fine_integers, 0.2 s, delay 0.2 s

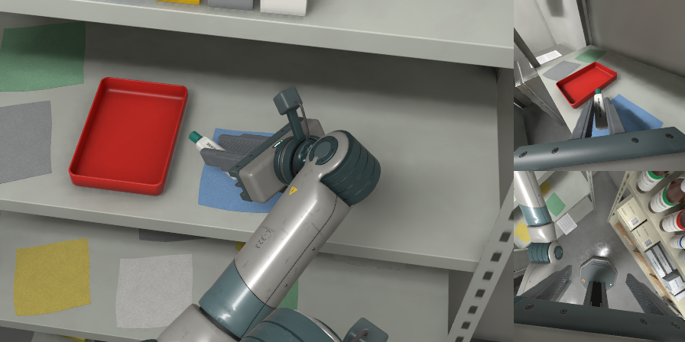R 441 43 271, 0 0 -100, 0 -100 0, 128. L 717 524 70, -14 81 -57, 99 16 -1, 24. Camera 305 -107 997, 37 49 -79, 80 -59 1
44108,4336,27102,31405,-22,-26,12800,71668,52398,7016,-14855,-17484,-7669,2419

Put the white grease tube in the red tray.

44091,4335,27110,31409,-23,-12,12800,69323,65151,7036,-13266,-18482,-6953,1429
